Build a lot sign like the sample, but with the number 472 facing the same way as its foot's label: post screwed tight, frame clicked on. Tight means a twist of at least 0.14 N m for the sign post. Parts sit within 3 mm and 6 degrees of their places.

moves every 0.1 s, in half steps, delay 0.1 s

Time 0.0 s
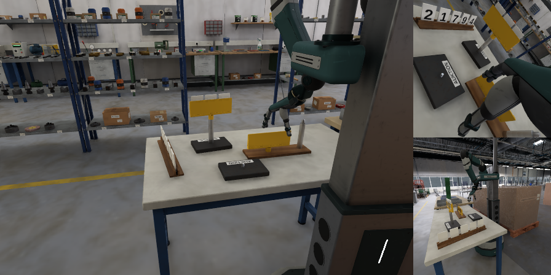C523 R567588477500600500440500580096t515488623i521606624m504606625e562458490

hold
B495500500
B484500500
B469500500
B456500500
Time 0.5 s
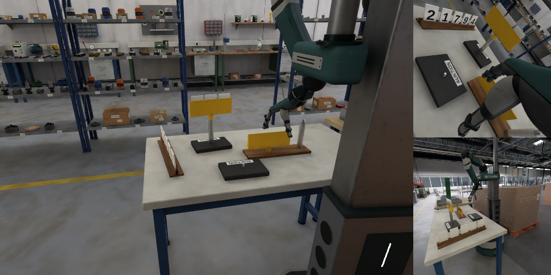C523 R568588471500600499440500580096t515488623i521606624m504606625e563458483

B447500500
B444500500
B446500500
B455500500
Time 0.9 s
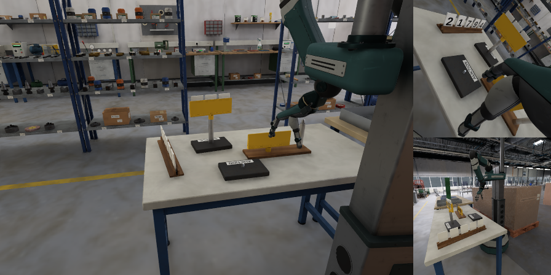C523 R569588444500600500440500580096t515488623i521606624m504606625e563458460

B466500500
B481500500
hold
hold
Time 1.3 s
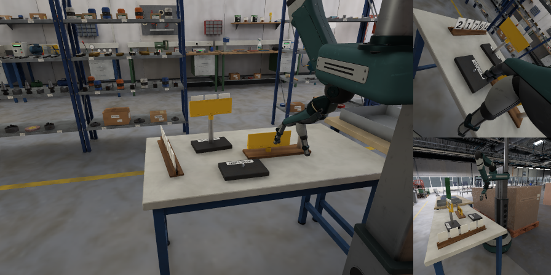C523 R569588436500600500440500580096t515488623i521606624m504606625e564458450

hold
hold
hold
R511504522508500498500t500511501i500489501m500488500
